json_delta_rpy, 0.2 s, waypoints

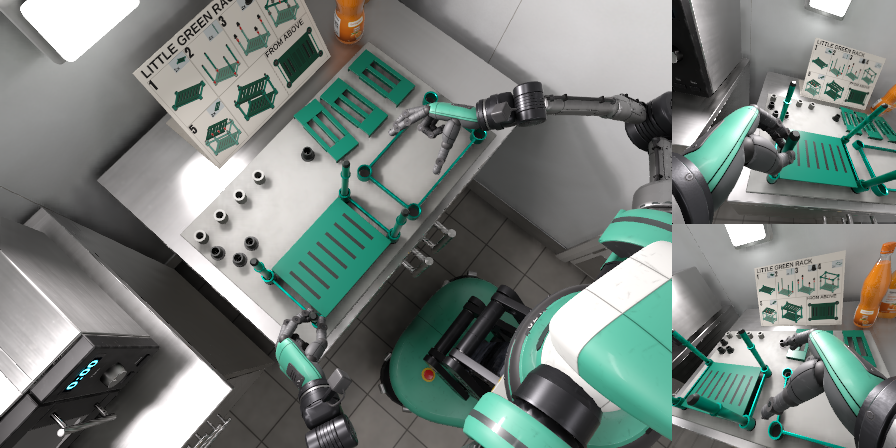R 510 -123 211, 7 74 -67, 100 -9 1, 96, tips 15 -12 123, 23 106 124, 6 106 125, -10 40 67, -22 39 59. L 448 265 194, 23 -72 -65, -94 -33 3, 9, tips 16 -33 124, 24 -57 126, 6 -57 125, -10 -43 56, -22 -42 51. Base. Camera 382 273 1069, 17 -20 -97, -76 -65 0

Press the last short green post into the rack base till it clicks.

{"right": {"position": {"x": 0.0, "y": -0.1, "z": 0.0}, "thumb": {"thumb_x": -0.2, "thumb_y": 0.3, "thumb_z": 0.1}, "index": {"index_x": -0.2, "index_y": 0.1, "index_z": 0.0}, "ring": {"ring_x": 0.0, "ring_y": 0.2, "ring_z": 0.2}, "little": {"little_x": 0.2, "little_y": 0.1, "little_z": 0.3}}, "left": {"position": {"x": -0.4, "y": -0.3, "z": -0.2}, "rotation": {"roll": 0.0, "pitch": 0.1, "yaw": 0.0}, "grip": 0.00, "thumb": {"thumb_x": 3.7, "thumb_y": -18.8, "thumb_z": -6.1}, "index": {"index_x": -2.7, "index_y": 11.3, "index_z": -4.2}, "middle": {"middle_x": -0.8, "middle_y": 7.4, "middle_z": -3.5}, "ring": {"ring_x": -0.3, "ring_y": 0.5, "ring_z": -0.2}, "little": {"little_x": 0.4, "little_y": 0.0, "little_z": -0.1}}, "base": {"forward": -0.1, "left": -0.1, "turn_left": 0.0}}
